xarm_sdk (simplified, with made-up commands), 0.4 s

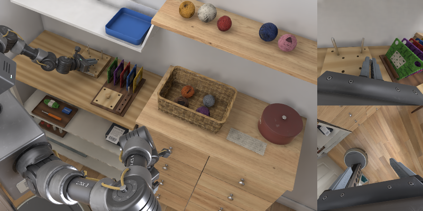R 327 -413 338, 0 0 -100, 0 -100 0, 110. L 687 382 89, 90 1 -43, 0 -100 -1, 7. Base. Camera -32 -734 1415, 47 39 -79, 72 -68 9
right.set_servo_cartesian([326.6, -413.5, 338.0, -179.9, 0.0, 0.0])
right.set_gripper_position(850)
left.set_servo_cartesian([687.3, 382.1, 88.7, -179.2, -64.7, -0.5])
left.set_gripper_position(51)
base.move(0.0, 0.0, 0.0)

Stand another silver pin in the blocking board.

right.set_servo_cartesian([327.4, -413.1, 338.2, -180.0, 0.0, 0.0])
left.set_servo_cartesian([687.7, 382.2, 88.6, -179.3, -63.8, -0.4])
left.set_gripper_position(135)
